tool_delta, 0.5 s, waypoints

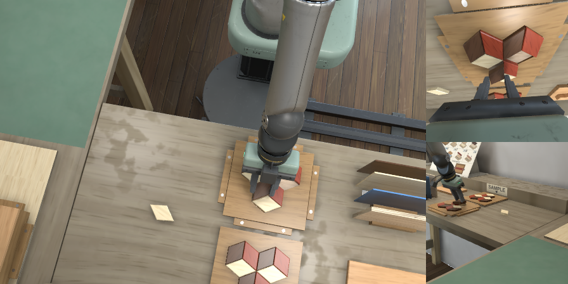R 110 940 176, -8 90 -42, 98 0 -18, 33. Camera 990, 0 96 29, 100 0 0

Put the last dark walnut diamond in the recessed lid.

R506499510500500501489
